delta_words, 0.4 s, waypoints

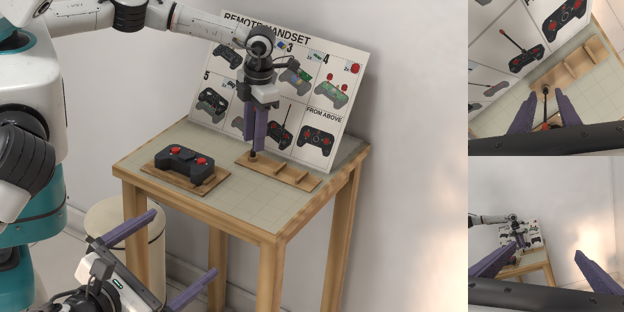R -58 807 963, 58 7 81, 73 38 -56, 128. L 86 989 1580, -1 100 0, 44 0 -90, 40. Base. Camera 1051, 2 55 84, 100 -4 0

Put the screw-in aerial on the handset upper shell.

L left 1 down 23 away 2 tipright 1 B500500500
